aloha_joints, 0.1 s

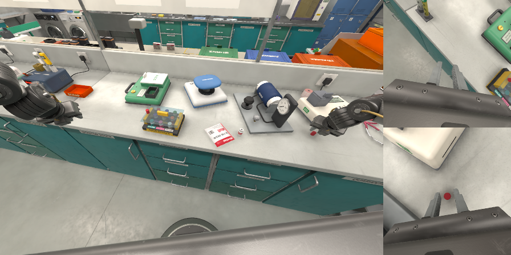R joints 99 76 -121 84 -49 -20 -39, 509 -703 35, 36 -36 -86, -71 -71 0, 32. L joints 113 59 -113 114 -71 -26 -18, 578 445 176, 56 20 -80, 34 -94 0, 26. Torso joints 764. Base. Camera 128 -8 577, 65 -6 -76, -10 -100 0
[1.973, 1.033, -1.977, 1.994, -1.242, -0.455, -0.320, 0.23, 1.730, 1.324, -2.119, 1.470, -0.851, -0.355, -0.680, 0.29, 0.764, 0.000, 0.000, 0.000]

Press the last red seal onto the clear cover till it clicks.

[1.973, 1.034, -1.977, 1.994, -1.242, -0.455, -0.320, 0.23, 1.692, 1.314, -2.125, 1.457, -0.806, -0.354, -0.678, 0.29, 0.764, 0.000, 0.000, 0.000]
